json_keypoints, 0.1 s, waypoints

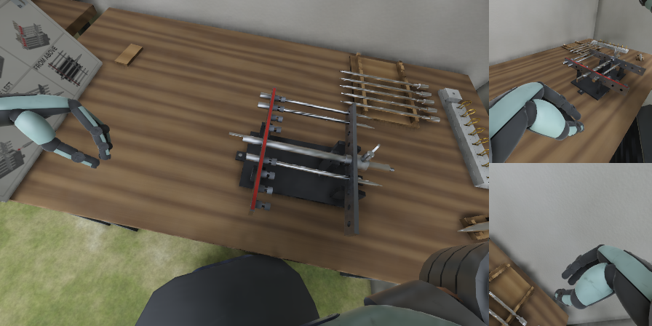R 548 -590 358, 4 -8 -100, 90 -42 7, 17, tips 13 24 104, 18 54 106, 3 54 105. L 388 129 159, -57 -39 -72, -66 75 12, 3, tips 13 -32 105, 17 -47 106, 3 -47 105. Base. Camera 213 -21 413, 43 -17 -89, -24 -97 7
{"right": {"points": [543.0, -580.4, 477.5, 531.2, -581.8, 356.6, 564.9, -597.6, 359.3], "thumb": [12.8, 24.4, 104.5], "index": [18.0, 54.0, 105.6], "middle": [3.5, 54.5, 105.3]}, "left": {"points": [456.0, 175.4, 246.2, 380.1, 137.3, 160.7, 395.1, 120.2, 158.1], "thumb": [12.9, -31.7, 104.7], "index": [17.4, -47.0, 105.7], "middle": [3.4, -47.5, 105.1]}, "base": [0.0, 0.0, 0.000]}

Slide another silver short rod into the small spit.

{"right": {"points": [541.8, -580.7, 437.4, 530.8, -581.4, 316.4, 565.3, -598.0, 319.5], "thumb": [13.1, 23.7, 104.2], "index": [18.0, 54.8, 105.6]}, "left": {"points": [479.3, 154.2, 218.8, 399.3, 116.1, 137.1, 414.5, 98.5, 133.7], "thumb": [13.6, -31.7, 104.6], "middle": [3.3, -46.8, 105.5]}, "base": [0.2, 0.1, 0.001]}
